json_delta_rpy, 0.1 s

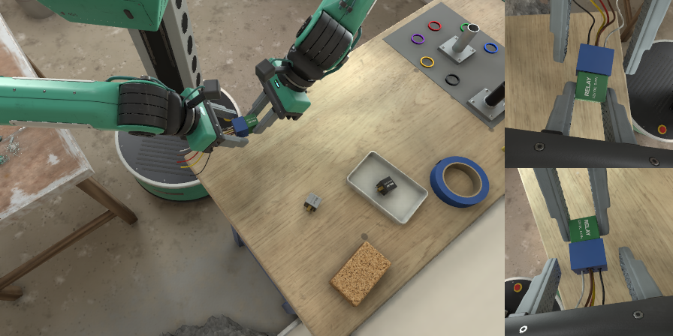R 370 354 952, -35 60 -72, 86 50 -1, 61. L 348 394 952, 29 -49 -82, -86 -50 0, 27. Camera 709 441 1526, -41 -6 -91, -15 99 0

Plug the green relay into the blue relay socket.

{"left": {"grip": 0.00}}
